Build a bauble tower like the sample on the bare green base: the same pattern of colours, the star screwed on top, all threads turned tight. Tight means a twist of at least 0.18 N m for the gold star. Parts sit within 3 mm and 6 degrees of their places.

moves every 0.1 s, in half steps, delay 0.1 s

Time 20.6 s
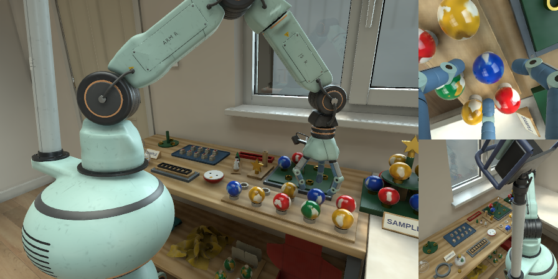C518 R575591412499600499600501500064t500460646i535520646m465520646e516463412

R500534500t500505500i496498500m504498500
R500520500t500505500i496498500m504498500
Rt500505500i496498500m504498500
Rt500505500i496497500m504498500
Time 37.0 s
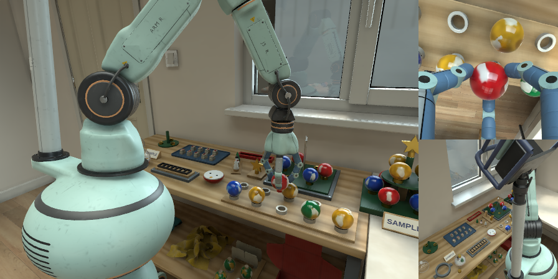C518 R548584416500600499564499423044t500471646i526516646m474516646e502448416

R535490599502498499500
R546504597
R554514591
R554526574
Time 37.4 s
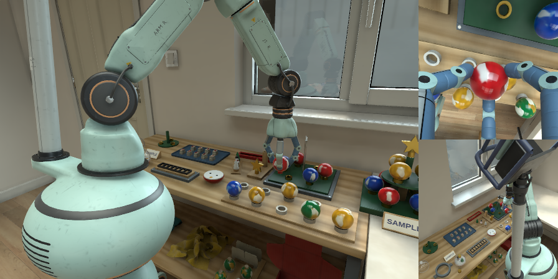C518 R556582438500600499565499424044t500471646i526516646m474516646e502452425

R548534554
R535536534
R521530517
R509518506
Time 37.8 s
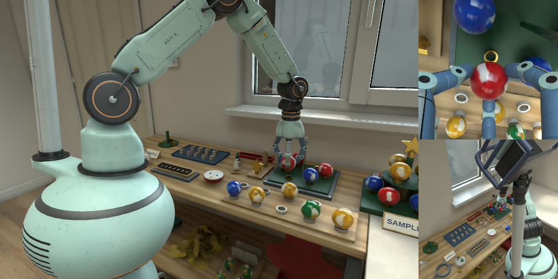C518 R566588451500600499565499424044t500471646i526516646m474516646e509462432

hold
hold
hold
hold
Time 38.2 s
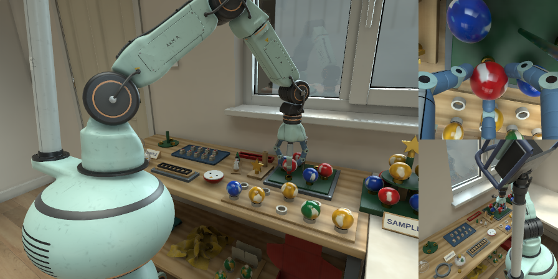C518 R567591452500600499565499424044t500471646i526516646m474516646e510464433

R500504500
R500506500
R500508500
R498508501
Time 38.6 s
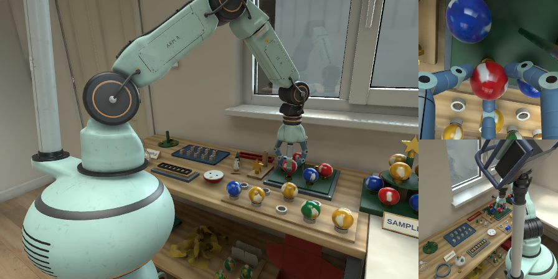C518 R567591452500600500565499424044t500471646i526516646m474516646e511465433

R498508501
R500506500
R500508500
R500510500
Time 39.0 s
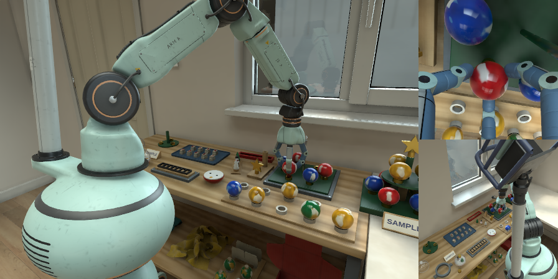C518 R567593452500600500565499424044t500471646i526516646m474516646e511466433

R500510500
R500510500
R500510500
R500508500
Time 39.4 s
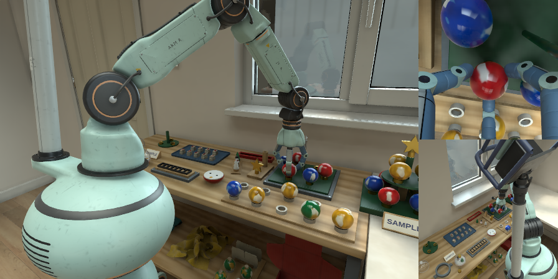C518 R567595452500600500565499424044t500471646i526516646m474516646e512467433

hold
hold
R500500500t500510497i487493496m512491496
R500498500t500503499i496498499m504497499
Rt500499500i501500500m499501500
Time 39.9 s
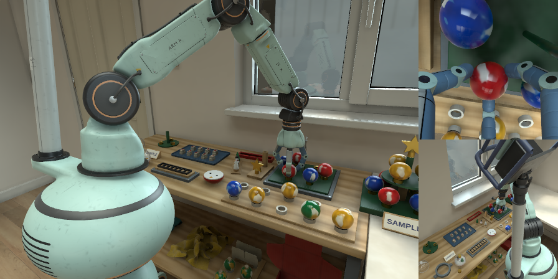C518 R567596452500600500565499424045t500471647i526516646m473516646e512468433

R500496500t500497500i503501500m498502500
R500484500t500495500i504502500m496503500
R496470498t500487500i510506500m490505500
R484456491t500490500i508504500m492504500
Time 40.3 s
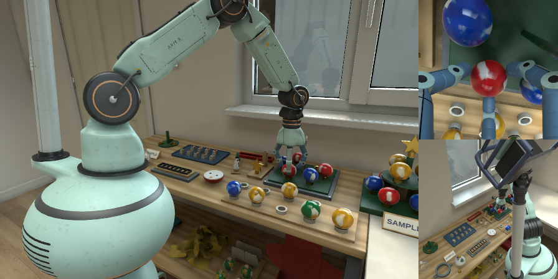C518 R567593452500600500565499424053t500467647i530517646m470518647e512467433

R468448485i505503500m495502500
R445456475
R426472465
R418490461
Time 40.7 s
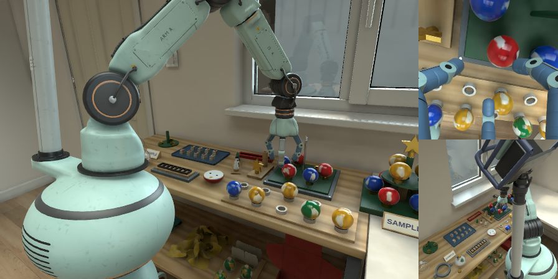C518 R558584447501600500565499424068t500458647i536521646m464521647e504457430

R416500460
R418506461499502503500
R417510459
R415514458
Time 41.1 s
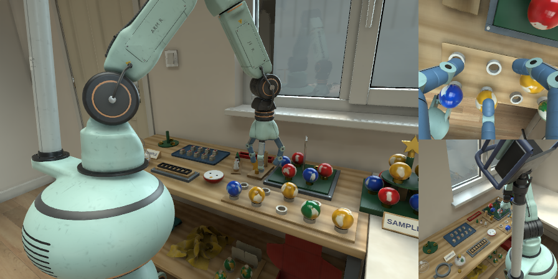C518 R539584439500600500564500423068t500458647i536521646m464521647e496448427

R418516461
R426514465
R437512470
R451508477
